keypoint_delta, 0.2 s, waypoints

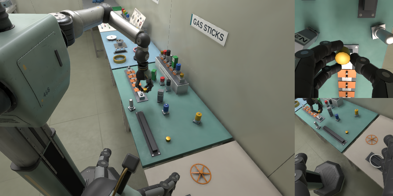R -23 336 153, 28 58 77, 90 13 -42, 126, tips 0 -75 145, 23 74 147, 0 74 147, -23 74 147. L -18 659 825, 5 100 0, -97 5 -23, 21, tips 0 18 144, 23 -10 145, 0 -21 147, -23 -10 145. Base. Camera 798, 0 67 75, 100 0 0

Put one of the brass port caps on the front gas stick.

R500500500500500500500500500 L475539559514500502486502501t500496499i500498501m500511497r500499500 B500500500
